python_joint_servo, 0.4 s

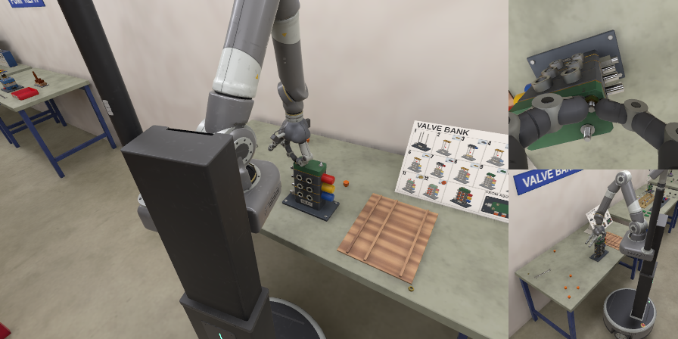R joints 24 24 18 136 -26 26 -53, 421 -49 208, 0 0 -100, 55 84 0, 6, tips 0 -17 159, 30 125 157, 0 12 161, -30 124 158. Torso joints 937. Base. Camera -457 -360 860, 71 40 -59, 41 -90 -12
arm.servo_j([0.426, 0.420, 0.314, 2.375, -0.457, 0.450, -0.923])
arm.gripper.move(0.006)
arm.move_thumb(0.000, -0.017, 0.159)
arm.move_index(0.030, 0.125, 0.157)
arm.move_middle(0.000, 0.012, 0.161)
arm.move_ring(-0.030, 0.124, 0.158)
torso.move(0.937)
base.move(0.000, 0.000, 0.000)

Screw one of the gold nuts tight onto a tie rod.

arm.servo_j([0.352, 0.414, 0.234, 2.371, -0.367, 0.441, -0.670])
arm.gripper.move(0.000)
arm.move_thumb(0.000, 0.001, 0.146)
arm.move_index(0.030, 0.111, 0.168)
arm.move_middle(0.000, -0.017, 0.140)
arm.move_ring(-0.030, 0.112, 0.167)
